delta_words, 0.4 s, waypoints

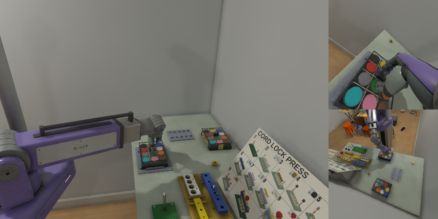R -53 673 947, 2 100 -1, -14 1 99, 27, tips 15 26 122, 24 68 123, 7 68 122, -8 29 71, -17 30 62. Base. Camera 1539, 1 43 90, 100 -1 0

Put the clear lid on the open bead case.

R left 9 up 41 near 9 open 18t500492501i500509500m499510501r500502507l500502508 B500500500
